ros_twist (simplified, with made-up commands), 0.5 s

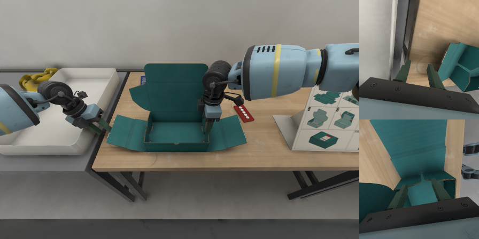R 534 -107 884, 1 0 -100, -100 -2 -1, 61. L 525 315 845, 0 -31 -95, 1 -95 31, 42. Base. Head 0 50. Camera 186 0 1317, 64 0 -77, 0 -100 0

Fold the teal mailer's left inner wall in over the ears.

right_twist: {linear: {x: 0.000, y: 0.000, z: 0.000}, angular: {x: 0.00, y: 0.00, z: 0.00}}
right_gripper: {position: 0.063}
left_twist: {linear: {x: -0.002, y: -0.142, z: 0.095}, angular: {x: -0.41, y: 0.00, z: -0.02}}
left_gripper: {position: 0.062}
cmd_vel: {linear: {x: 0.000, y: 0.000}, angular: {z: 0.000}}
head: {pan: 0.00, tilt: 0.00}
